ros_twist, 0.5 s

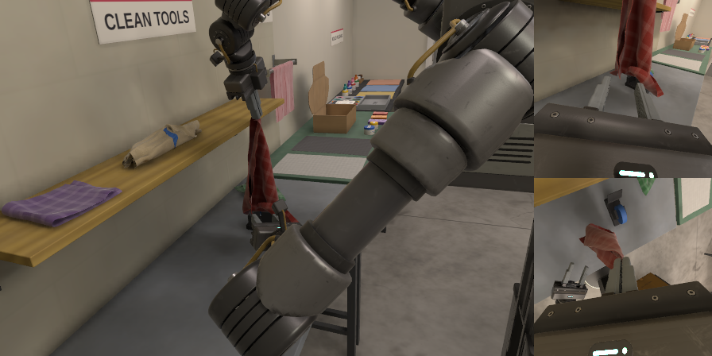R 535 -103 416, -1 -38 -92, -12 -92 38, 2. L 485 6 185, 65 -76 -7, -75 -62 -21, 41. Base. Camera 128 759 637, 38 -84 -38, -92 -38 -8

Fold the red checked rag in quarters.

right_twist: {linear: {x: 0.000, y: 0.000, z: 0.000}, angular: {x: 0.00, y: 0.00, z: 0.00}}
right_gripper: {position: 0.000}
left_twist: {linear: {x: 0.042, y: 0.012, z: 0.000}, angular: {x: 0.23, y: -0.28, z: -0.53}}
left_gripper: {position: 0.038}
cmd_vel: {linear: {x: 0.000, y: 0.000}, angular: {z: 0.000}}
